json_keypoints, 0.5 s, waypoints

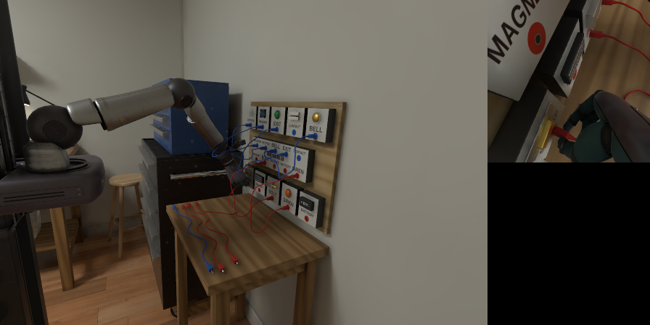R 744 219 89, 55 45 -70, 9 -87 -49, 3, tips 15 35 123, 16 62 126, 7 45 63, -10 43 56, -22 42 51. Base. Camera 199 -785 456, 46 86 -23, 89 -46 4
{"arm": {"points": [678.1, 164.9, 173.4, 743.3, 229.2, 95.0, 745.3, 209.2, 83.6], "thumb": [15.2, 35.2, 123.4], "index": [15.5, 61.7, 125.8], "middle": [6.6, 44.9, 62.8], "ring": [-9.9, 43.3, 55.9], "little": [-21.9, 42.2, 50.6]}, "base": [0.0, 0.0, 0.000]}

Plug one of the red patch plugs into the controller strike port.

{"arm": {"points": [586.7, 152.9, 187.4, 638.8, 227.8, 108.0, 648.4, 202.0, 95.7], "thumb": [14.8, 30.0, 123.5], "index": [14.6, 64.7, 125.0], "middle": [6.6, 44.0, 73.3], "ring": [-9.8, 39.7, 63.2], "little": [-21.5, 38.9, 59.2]}}
